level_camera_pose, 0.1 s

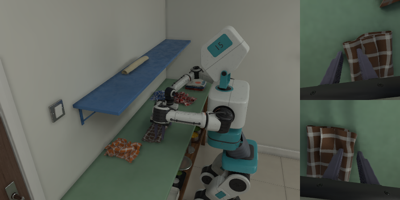R 98 973 1566, -6 100 3, 93 7 -36, 36. L 28 973 1383, -7 100 2, -93 -7 36, 36. Base. Camera 999, -2 44 90, 100 4 0
R525743642494600503593507464036 L507743596493600502407493536036 B500500500

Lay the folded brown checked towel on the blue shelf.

R525746642492600502593508464036 L507746596492600503407492536036
